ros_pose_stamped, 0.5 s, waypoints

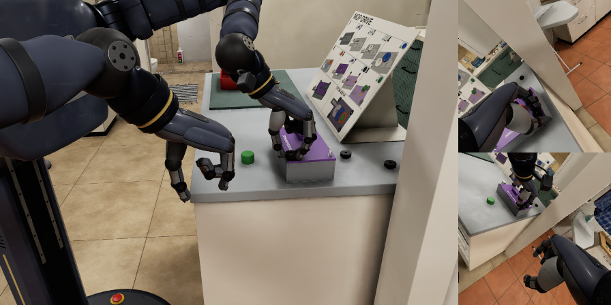R 452 -107 1006, 0 0 -100, 69 72 0, 27, tips 15 17 124, 15 75 125, 6 43 74, -10 41 66, -21 39 59. L 522 147 951, 1 0 -100, -95 -32 0, 18, tips 15 -29 125, 24 -62 126, 6 -63 126, -10 -40 66, -22 -40 59. Base. Camera 656 -509 1286, -34 83 -45, 93 36 -4
right_pose: {position: {x: 0.4516, y: -0.1068, z: 1.0058}, orientation: {x: 0.374, y: 0.928, z: 0.000, w: 0.001}}
right_gripper: {position: 0.0268}
right_thumb: {thumb_x: 0.0153, thumb_y: 0.0175, thumb_z: 0.1244}
right_index: {index_x: 0.0152, index_y: 0.0754, index_z: 0.1252}
right_middle: {middle_x: 0.0065, middle_y: 0.0431, middle_z: 0.0737}
right_ring: {ring_x: -0.0098, ring_y: 0.0406, ring_z: 0.0656}
right_little: {little_x: -0.0215, little_y: 0.0393, little_z: 0.0594}
left_pose: {position: {x: 0.5222, y: 0.1468, z: 0.9509}, orientation: {x: -0.814, y: 0.581, z: -0.002, w: 0.002}}
left_gripper: {position: 0.0181}
left_thumb: {thumb_x: 0.0150, thumb_y: -0.0293, thumb_z: 0.1250}
left_index: {index_x: 0.0241, index_y: -0.0621, index_z: 0.1261}
left_middle: {middle_x: 0.0065, middle_y: -0.0627, middle_z: 0.1258}
left_ring: {ring_x: -0.0097, ring_y: -0.0403, ring_z: 0.0657}
left_little: {little_x: -0.0216, little_y: -0.0396, little_z: 0.0592}
base: {forward: 0.0000, left: 0.0000, turn_left: 0.000}

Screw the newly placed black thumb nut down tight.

right_pose: {position: {x: 0.4515, y: -0.1067, z: 1.0059}, orientation: {x: 0.373, y: 0.928, z: 0.000, w: 0.001}}
right_gripper: {position: 0.0266}
right_thumb: {thumb_x: 0.0152, thumb_y: 0.0176, thumb_z: 0.1244}
right_index: {index_x: 0.0152, index_y: 0.0752, index_z: 0.1252}
right_middle: {middle_x: 0.0065, middle_y: 0.0434, middle_z: 0.0735}
right_little: {little_x: -0.0211, little_y: 0.0385, little_z: 0.0589}
left_pose: {position: {x: 0.5211, y: 0.1478, z: 0.9502}, orientation: {x: -0.526, y: 0.851, z: 0.004, w: -0.001}}
left_gripper: {position: 0.0002}
left_thumb: {thumb_x: 0.0164, thumb_y: -0.0488, thumb_z: 0.1188}
left_index: {index_x: 0.0218, index_y: -0.0499, index_z: 0.1225}
left_middle: {middle_x: 0.0056, middle_y: -0.0549, middle_z: 0.1223}
left_ring: {ring_x: -0.0096, ring_y: -0.0403, ring_z: 0.0610}
left_little: {little_x: -0.0209, little_y: -0.0396, little_z: 0.0546}
base: {forward: 0.0000, left: -0.0001, turn_left: 0.000}
